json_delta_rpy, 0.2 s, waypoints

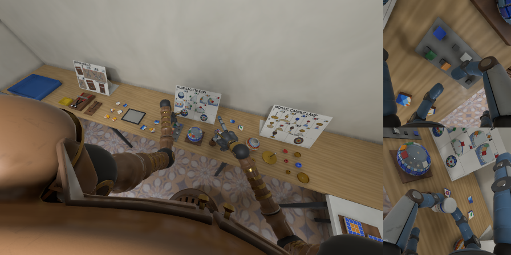R 595 -36 239, 65 37 -67, 49 -87 0, 26, tips 0 -22 178, 127 0 173, 0 23 179, -116 0 177. L 650 388 64, 0 -4 -100, -8 -100 4, 30, tips 0 25 163, 146 0 158, 0 -25 163, -143 0 160. Base. Head 18 57. Camera 102 22 1040, 51 17 -84, 31 -95 0

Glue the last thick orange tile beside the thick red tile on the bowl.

{"right": {"position": {"x": -6.6, "y": -47.7, "z": 5.3}, "rotation": {"roll": 0.0, "pitch": 0.1, "yaw": 0.1}, "grip": 0.06, "thumb": {"thumb_x": 0.0, "thumb_y": 10.0, "thumb_z": -4.9}, "index": {"index_x": 3.2, "index_y": 0.0, "index_z": -2.3}, "middle": {"middle_x": 0.2, "middle_y": -14.0, "middle_z": -7.0}, "ring": {"ring_x": 0.1, "ring_y": 0.0, "ring_z": 0.0}}, "left": {"position": {"x": -0.1, "y": -0.2, "z": 0.3}, "thumb": {"thumb_x": 0.0, "thumb_y": 0.6, "thumb_z": -0.1}, "index": {"index_x": 0.3, "index_y": 0.0, "index_z": 0.3}, "middle": {"middle_x": 0.0, "middle_y": -0.1, "middle_z": -0.1}, "ring": {"ring_x": -3.6, "ring_y": 0.0, "ring_z": -3.5}}, "head": {"pan": -0.1, "tilt": 0.0}}
